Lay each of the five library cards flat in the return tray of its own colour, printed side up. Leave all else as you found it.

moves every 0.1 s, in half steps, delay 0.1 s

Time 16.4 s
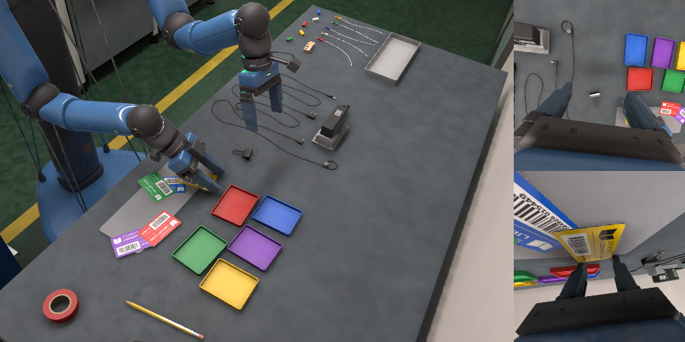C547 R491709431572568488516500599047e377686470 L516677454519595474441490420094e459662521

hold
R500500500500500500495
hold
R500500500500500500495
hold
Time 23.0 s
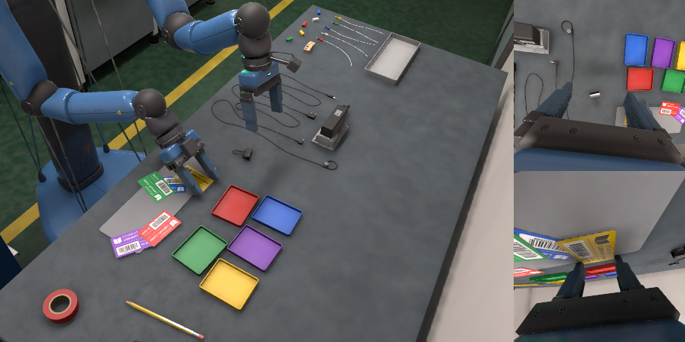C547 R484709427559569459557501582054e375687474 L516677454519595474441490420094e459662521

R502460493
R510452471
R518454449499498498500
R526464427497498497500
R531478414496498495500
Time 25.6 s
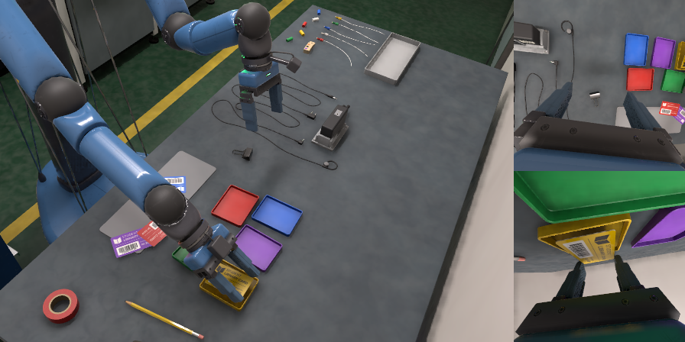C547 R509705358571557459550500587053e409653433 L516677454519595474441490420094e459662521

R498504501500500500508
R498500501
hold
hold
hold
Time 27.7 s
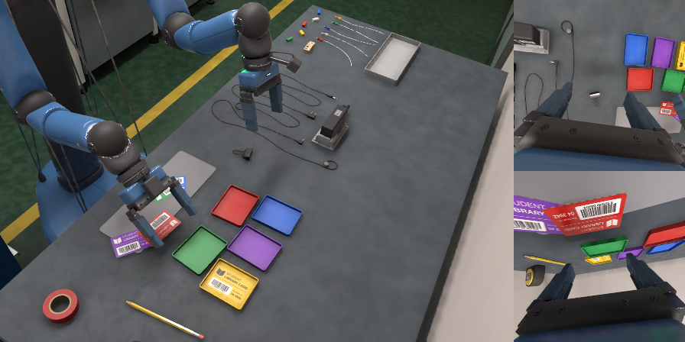C547 R467699390560566455560501580094e372687466 L516677454519595474441490420094e459662521

R463524530503502503500
R478524518
R489516509
R497506503501500502500
hold
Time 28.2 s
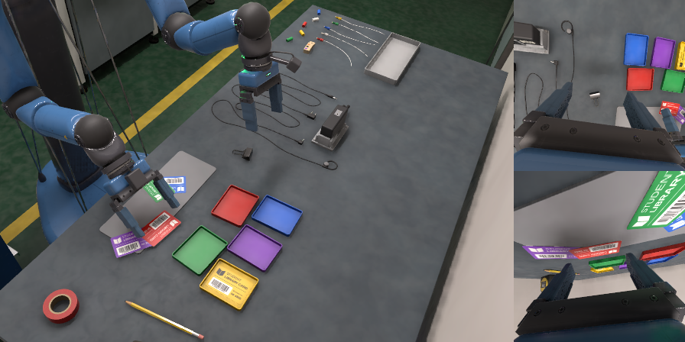C547 R459704396558568455561501579094e366688470 L516677454519595474441490420094e459662521

hold
R502512499
R503522497500500500495
R503522497
R503514497
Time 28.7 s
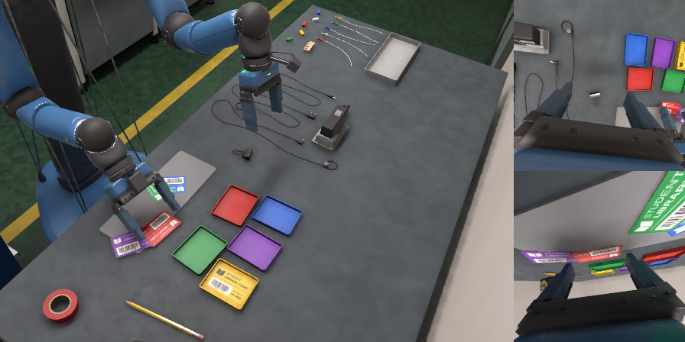C547 R460707395558568455561501579094e366688470 L516677454519595474441490420094e459662521

R502506499
hold
R500506500500502500495
hold
R499506498501500502496
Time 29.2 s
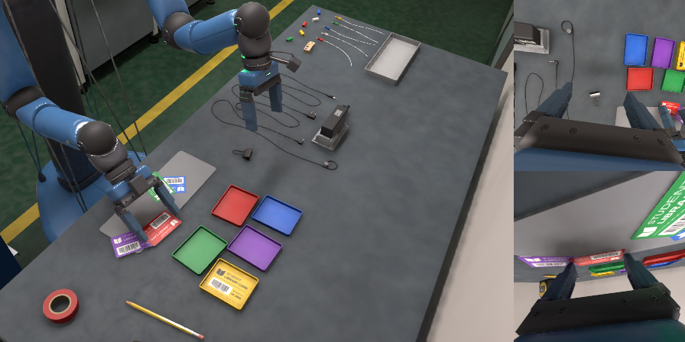C547 R460708395558568455561501579086e366688471 L516677454519595474441490420094e459662521

R500506500
R504506505501494502500
R507506512501488502500
R511506517501482502500
R512506521500478500500
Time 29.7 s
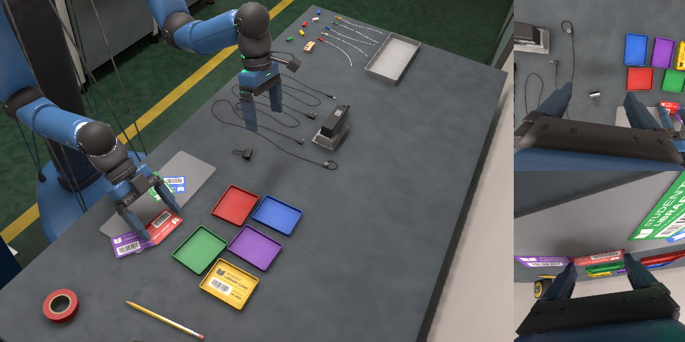C547 R462708397561568460554501584086e366688470 L516677454519595474441490420094e459662521

R511506520500480500500
R508506517501484502510
hold
hold
hold
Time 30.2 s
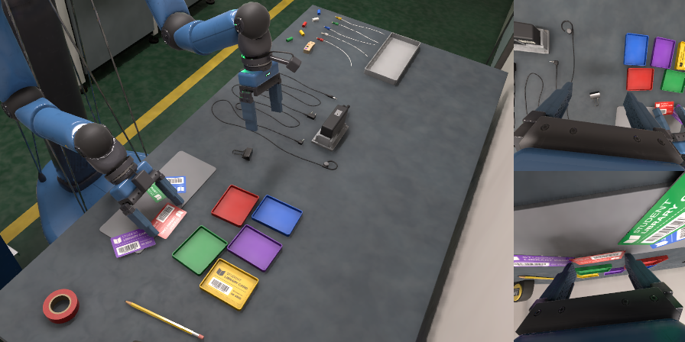C547 R463708400566568467545501589093e366688470 L516677454519595474441490420094e459662521

R503504503
R507502499
R513498497
R524498491500500500500
R526500487
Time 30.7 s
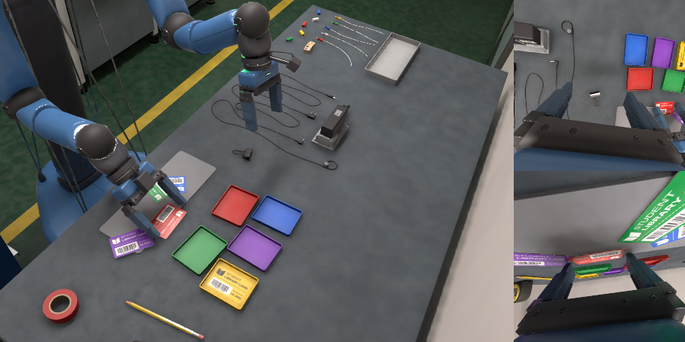C547 R466708400566568467544500590094e368688469 L516677454519595474441490420094e459662521

R517504489
R507510497
R500504500500500500500
hold
hold
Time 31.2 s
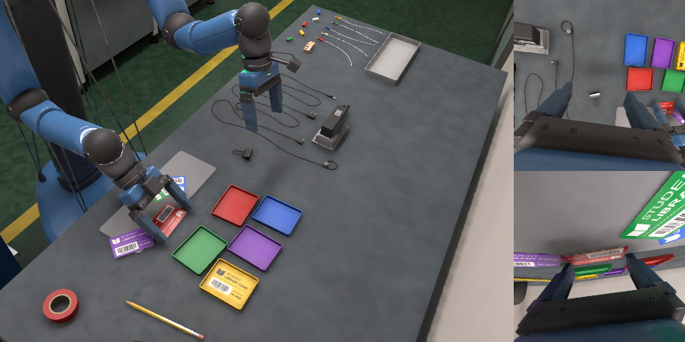C547 R469709398566568468544500590094e370687467 L516677454519595474441490420094e459662521

R500500500500500500495
hold
hold
hold
R500500500500500500495
hold
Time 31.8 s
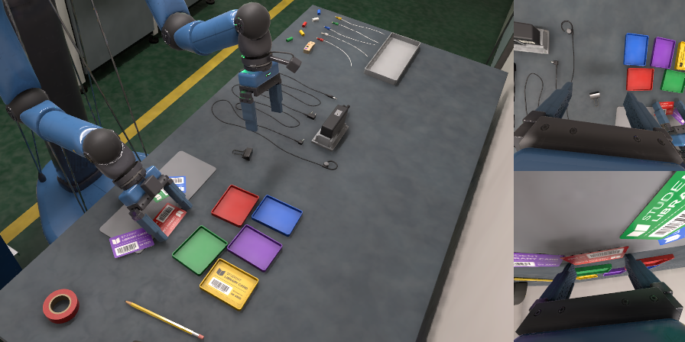C547 R469709398566568468544500590086e370687467 L516677454519595474441490420094e459662521

R500500500500500500495
hold
hold
hold
R500480500
R504460502
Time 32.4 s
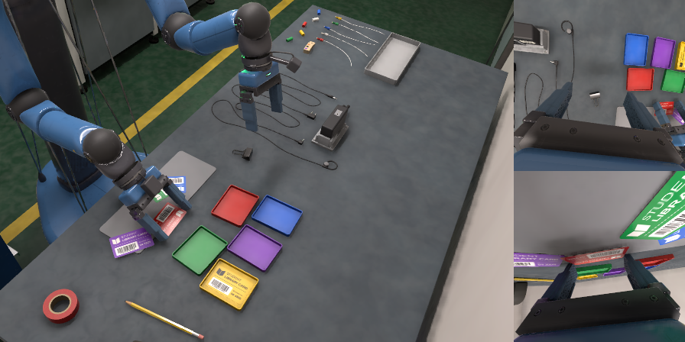C547 R469707398566568468544500590085e370687467 L516677454519595474441490420094e459662521

R528450509499500498500
R552452517499500496500
R574466525497500493500
R589484531495500491500
R595496532495500491500
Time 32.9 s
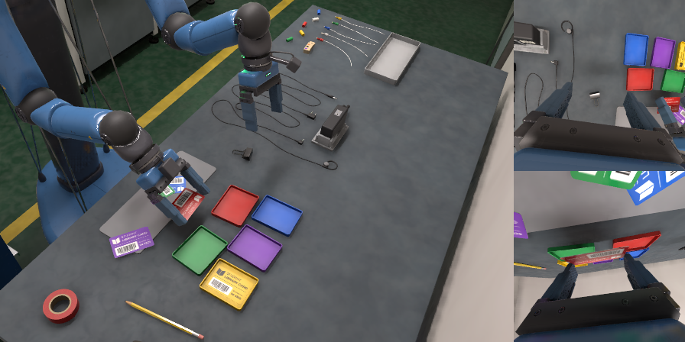C547 R484698404569564466544500590085e380684464 L516677454519595474441490420094e459662521

R593504533495498491500
R583510530495498491500
R570512523497500493500
R549516517498500494500
R530518512
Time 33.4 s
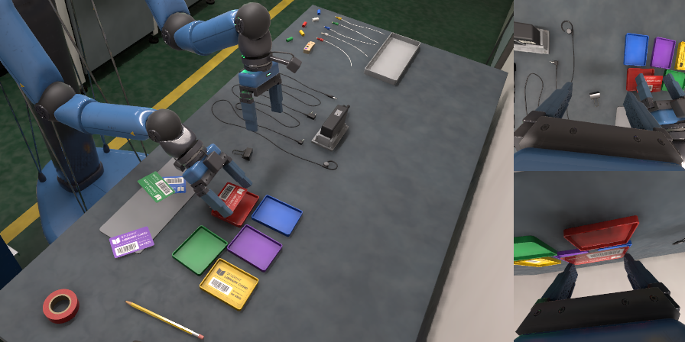C547 R505701411573558464544500590085e391680464 L516677454519595474441490420094e459662521

R512512506
hold
R499500498
hold
R500500500
R498510501
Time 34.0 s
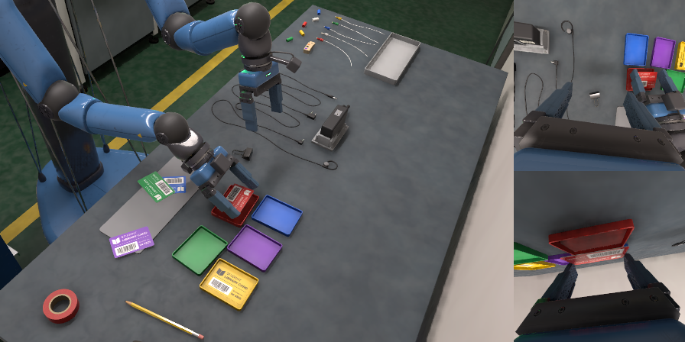C547 R507702411574558464544500590085e392680464 L516677454519595474441490420094e459662521

R497518500
R499518498
R500512500499500498510
hold
R498500501500500500500
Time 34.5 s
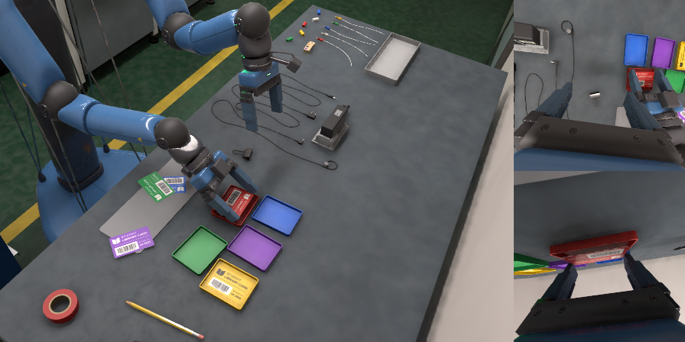C547 R507706411574557464544500590085e391680465 L516677454519595474441490420094e459662521

hold
hold
R500500500
hold
hold
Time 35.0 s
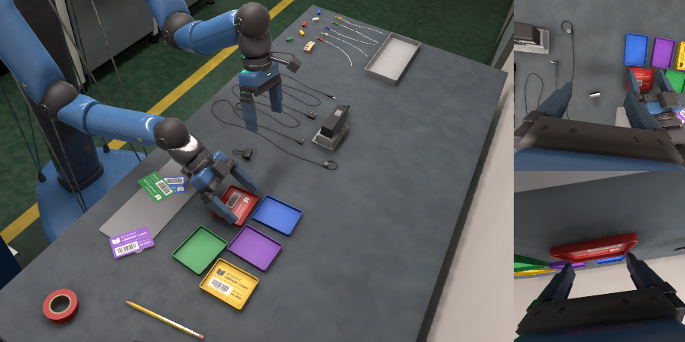C547 R507706411574557464544500590094e391680465 L516677454519595474441490420094e459662521

hold
R489484496500494500495
R476470489501488502500
R454468481503478503500
R435472473502468506500
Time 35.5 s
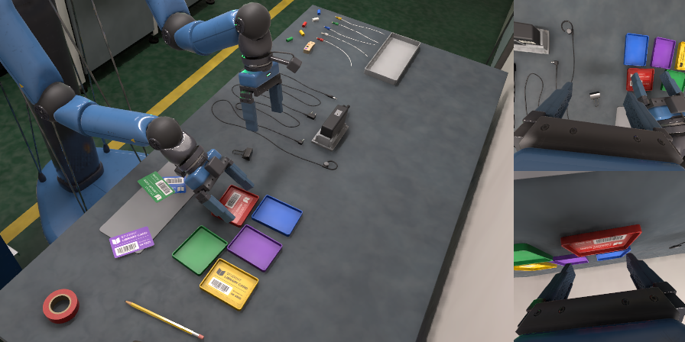C547 R502701409576558472535500594089e388681463 L516677454519595474441490420094e459662521

R418482468502460506495
R410488465502454506500
R406492463502452509495
R406496463502452509500
R404504464501450507495
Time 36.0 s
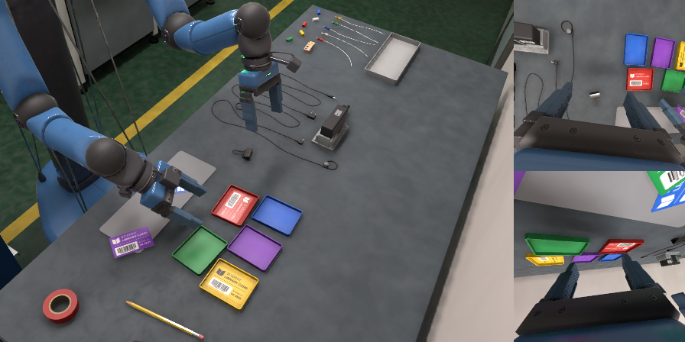C547 R477698399577564505494499600079e380681453 L516677454519595474441490420094e459662521

R404510464501452507500
R414516466501458507495
R428520471499464506500
R449524482499474506496
R471524490498486504500
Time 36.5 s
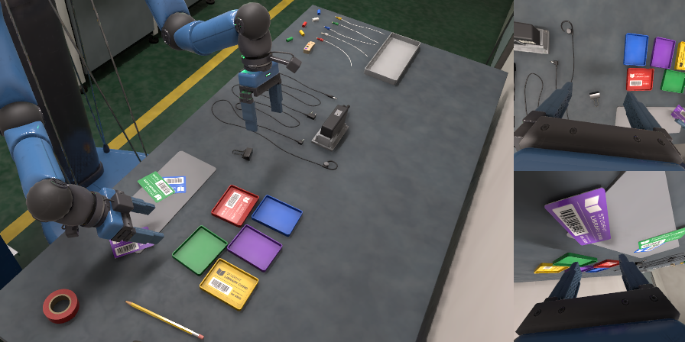C547 R456702391567567531459499591065e377677441 L516677454519595474441490420094e459662521

R486516496500494503500
hold
R500500500
hold
R500502500
R501512502
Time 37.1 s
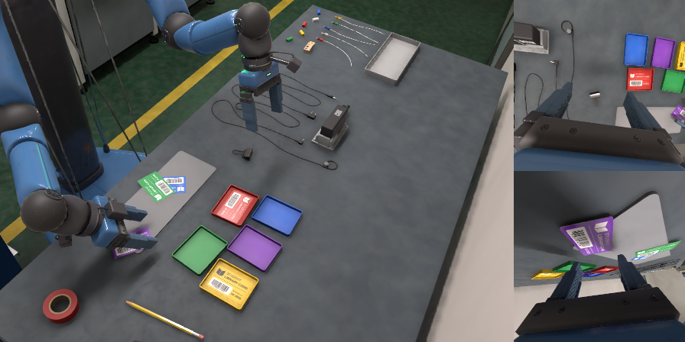C547 R455705390565568533456498590065e377676440 L516677454519595474441490420094e459662521

R503522503500500500495
R505520503
R504514502
hold
R500506497497502500495
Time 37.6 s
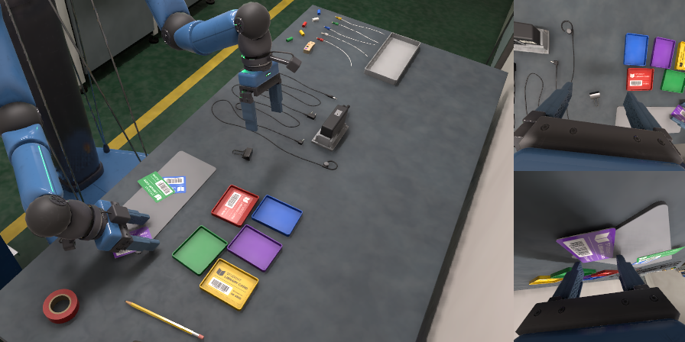C547 R455708391565568534456498590061e377676440 L516677454519595474441490420094e459662521

hold
R502506496497502500495
hold
R502506499500502500496
R506506498500510500500
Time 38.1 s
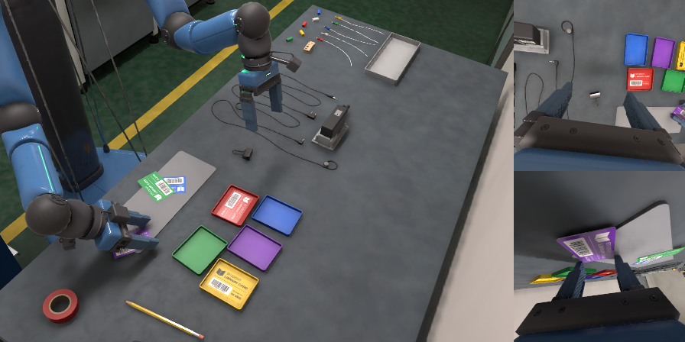C547 R456708391566568533457498590054e377677440 L516677454519595474441490420094e459662521

R510506497498520501500
R513506494498528501500
R519506492498536501500
R521506491498538501500
R521506491500538500500
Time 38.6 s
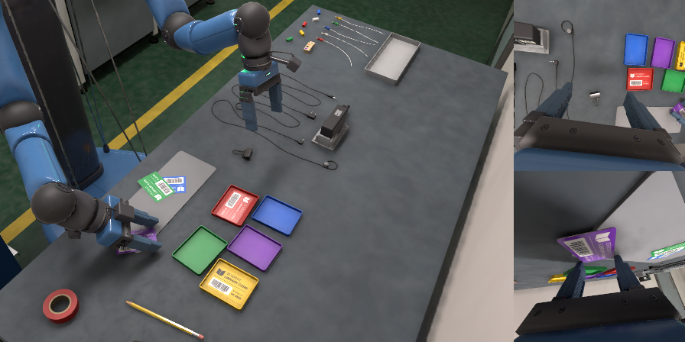C547 R460708389572568514483498599053e375680447 L516677454519595474441490420094e459662521

R519506492500538500500
R519506492498538501500
R515506493498534501500
R512504496499526498510
R510500497499514498507
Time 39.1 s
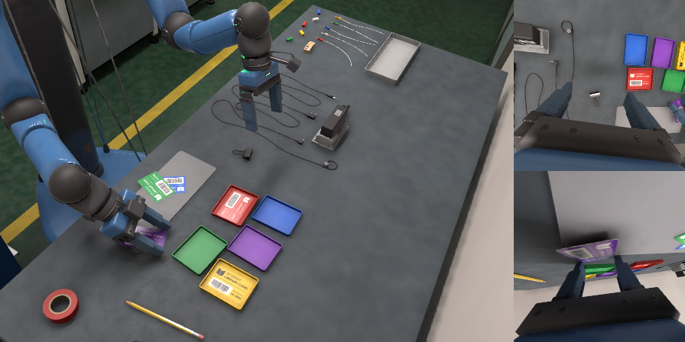C547 R464709387573568491514498599054e374684455 L516677454519595474441490420094e459662521

hold
hold
hold
hold
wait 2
R500500500498500501500
